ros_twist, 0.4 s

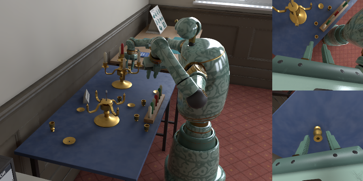R 537 -550 50, 6 11 -99, -85 53 1, 50. L 335 351 383, 14 -41 -90, -94 -34 1, 26. Base. Camera 314 1728 985, 6 -89 -45, -100 -9 3

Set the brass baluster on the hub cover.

right_twist: {linear: {x: 0.000, y: 0.001, z: -0.038}, angular: {x: 0.00, y: 0.00, z: 0.00}}
right_gripper: {position: 0.050}
left_twist: {linear: {x: 0.000, y: 0.000, z: 0.000}, angular: {x: 0.00, y: 0.00, z: 0.00}}
left_gripper: {position: 0.026}
cmd_vel: {linear: {x: 0.000, y: 0.000}, angular: {z: 0.000}}
